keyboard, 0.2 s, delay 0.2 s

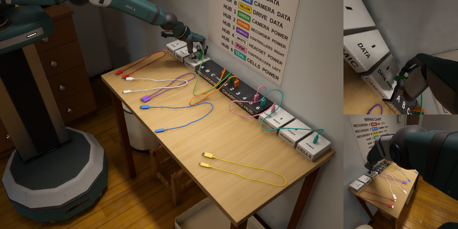R 87 848 1267, 24 92 -30, 81 -2 59, 1, tips 16 35 106, 19 58 108, 6 45 62. Base. Camera 897, -3 68 73, 100 5 0

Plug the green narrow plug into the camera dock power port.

> x1
